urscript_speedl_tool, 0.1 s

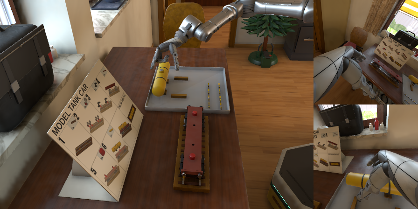R 8 575 1100, -11 73 -68, -98 1 18, 67, tips 9 -6 134, 16 108 135, 7 47 80, -11 44 71. L 436 415 498, -47 57 67, 76 -12 64, 104, tips 9 10 133, 25 -112 135, 6 -113 135, -11 -113 131. Base. Camera 707, -3 58 81, 100 5 0

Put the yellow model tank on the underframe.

speedl(in_tool([-0.084, 0.059, -0.033, 0.05, 0.00, 0.02]), a=5) # right
rq_move(91) # right
set_thumb([0.000, 0.000, 0.000]) # right
set_index([0.000, 0.000, 0.000]) # right
set_middle([0.000, 0.000, 0.000]) # right
set_ring([0.000, 0.000, 0.000]) # right
speedl(in_tool([0.003, 0.002, 0.002, 0.00, 0.00, 0.00]), a=5) # left
rq_move(0) # left
set_thumb([0.000, 0.000, 0.000]) # left
set_index([0.000, 0.000, 0.000]) # left
set_middle([0.000, 0.000, 0.000]) # left
set_ring([0.000, 0.000, 0.000]) # left
set_base([0.000, 0.000, 0.00])
